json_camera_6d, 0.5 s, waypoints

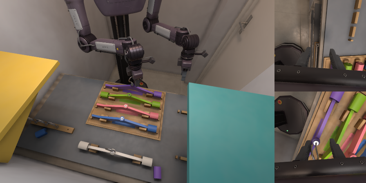R -9 -61 726, 1 54 84, 30 80 -52, 48. L 282 -95 763, 7 74 67, -23 66 -71, 48. Base. Camera 1595, -1 -54 -84
{"right": {"position": [-0.009, -0.061, 0.726], "rotation": [0.953, -0.257, 0.158, 0.302, 0.802, -0.515], "gripper": 0.048}, "left": {"position": [0.282, -0.095, 0.763], "rotation": [0.971, 0.101, -0.219, -0.229, 0.665, -0.711], "gripper": 0.048}, "base": [0.000, 0.000, 0.000]}

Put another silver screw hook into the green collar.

{"right": {"position": [-0.032, -0.060, 0.748], "rotation": [0.953, -0.258, 0.160, 0.303, 0.803, -0.513], "gripper": 0.008}, "left": {"position": [0.281, -0.095, 0.763], "rotation": [0.970, 0.101, -0.219, -0.230, 0.665, -0.711], "gripper": 0.048}, "base": [0.000, 0.000, 0.000]}
